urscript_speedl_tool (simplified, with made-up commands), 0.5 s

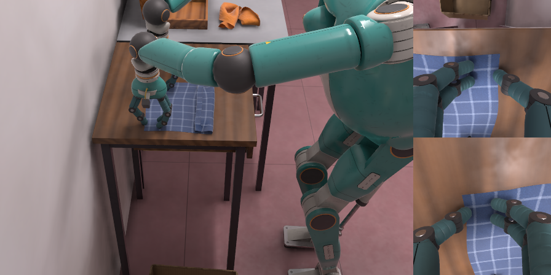R -118 916 1224, 1 100 -1, 100 -1 -7, 24, tips 0 -23 145, 12 19 146, -12 18 146. L -130 915 1054, 3 100 0, -100 3 7, 24, tips 0 23 146, 12 -18 146, -12 -17 147. Base. Camera 1693, 1 68 73, 100 -2 0

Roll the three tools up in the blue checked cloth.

right: speedl(in_tool([0.000, 0.015, -0.002, 0.00, 0.00, 0.00]), a=5)
right: rq_move(231)
right: set_thumb([0.000, 0.006, 0.000])
right: set_index([0.000, -0.008, 0.000])
right: set_middle([0.000, -0.011, 0.000])
left: speedl(in_tool([0.000, -0.015, -0.002, 0.00, 0.00, 0.00]), a=5)
left: rq_move(238)
left: set_thumb([0.000, -0.009, 0.000])
left: set_index([0.000, 0.011, 0.000])
left: set_middle([0.000, 0.014, 0.000])
set_base([0.000, 0.000, 0.000])
